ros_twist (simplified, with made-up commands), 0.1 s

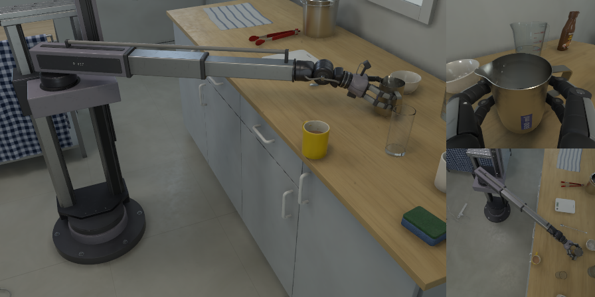R 750 1076 63, 50 81 -31, 85 -52 0, 76, tips 18 -47 147, 18 46 147, -18 47 147, -18 -48 147. Camera 1824 69 792, -78 28 -56, 36 93 -4

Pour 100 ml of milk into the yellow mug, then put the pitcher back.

twist: {linear: {x: 0.000, y: 0.000, z: 0.000}, angular: {x: 0.00, y: 0.00, z: 0.00}}
gripper: {position: 0.061}
thumb: {thumb_x: 0.000, thumb_y: -0.068, thumb_z: 0.024}
index: {index_x: 0.000, index_y: 0.091, index_z: 0.055}
middle: {middle_x: 0.000, middle_y: 0.091, middle_z: 0.054}
ring: {ring_x: 0.000, ring_y: -0.099, ring_z: 0.059}
